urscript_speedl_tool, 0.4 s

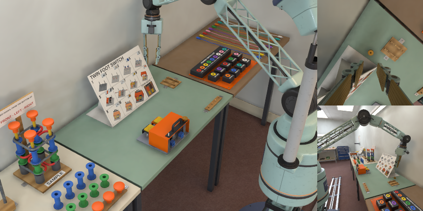R -27 1272 2194, -1 98 -22, 100 -1 -9, 43. Base. Camera 1443, 1 59 81, 100 -1 0

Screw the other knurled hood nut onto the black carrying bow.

speedl(in_tool([0.041, -0.001, 0.188, 0.00, 0.00, -0.01]), a=5)
rq_move(192)
set_base([0.000, 0.000, 0.000])
